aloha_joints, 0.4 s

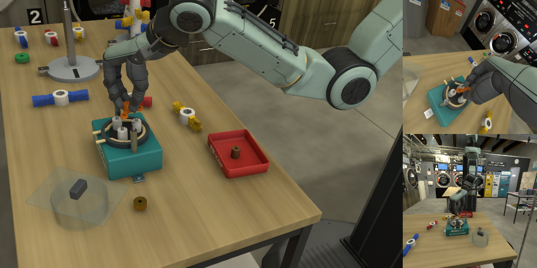R joints 10 26 95 -29 -93 40, 681 -196 138, 1 -4 -100, 52 -85 4, 9, tips 20 41 149, 31 69 150, 8 69 151, -13 51 68. Torso joints 650. Camera 837 472 567, -35 -72 -59, -92 39 8
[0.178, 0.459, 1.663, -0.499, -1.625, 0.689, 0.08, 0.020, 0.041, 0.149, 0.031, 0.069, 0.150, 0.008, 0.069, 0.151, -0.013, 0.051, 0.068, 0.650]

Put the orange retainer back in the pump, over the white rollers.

[0.177, 0.458, 1.620, -0.495, -1.577, 0.708, 0.00, 0.020, 0.049, 0.147, 0.031, 0.065, 0.149, 0.008, 0.065, 0.148, -0.014, 0.051, 0.067, 0.650]
